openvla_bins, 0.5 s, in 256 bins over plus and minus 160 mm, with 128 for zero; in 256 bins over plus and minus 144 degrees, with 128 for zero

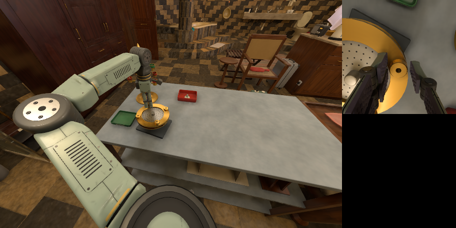R -128 -66 652, 0 72 69, -11 -69 72, 32. Base. Head -3 44. Camera 525, 0 -72 -69

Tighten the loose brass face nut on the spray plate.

128 128 128 128 87 89 69 128 128 128 128 128
